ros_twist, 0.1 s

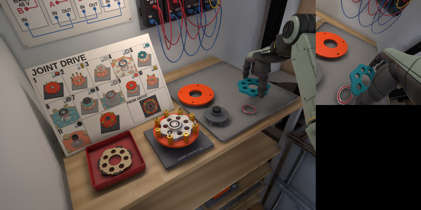R 541 -282 89, 2 -2 -100, 92 -39 3, 67, tips 19 -2 149, 20 116 151, 8 54 76, -13 51 67. Base. Camera 155 265 504, 72 -31 -62, -48 -87 -11

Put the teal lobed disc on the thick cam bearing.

twist: {linear: {x: -0.007, y: 0.147, z: 0.039}, angular: {x: -0.01, y: -0.04, z: 0.70}}
gripper: {position: 0.052}
thumb: {thumb_x: 0.000, thumb_y: 0.000, thumb_z: 0.000}
index: {index_x: 0.000, index_y: 0.000, index_z: 0.000}
middle: {middle_x: 0.000, middle_y: 0.000, middle_z: 0.000}
ring: {ring_x: 0.000, ring_y: 0.000, ring_z: 0.000}
cmd_vel: {linear: {x: 0.000, y: 0.000}, angular: {z: 0.00}}
